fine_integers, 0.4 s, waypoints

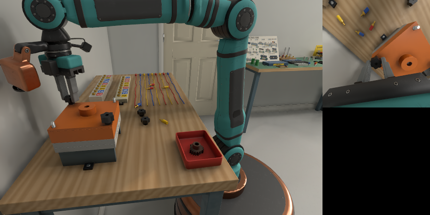R 618 297 146, 0 0 -100, -97 24 0, 29. Camera 273 731 349, 14 -88 -45, -99 -15 -1
61773,29675,14586,-19355,24729,-28,2946

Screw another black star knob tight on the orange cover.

61805,29623,14469,-26722,16528,-19,4046
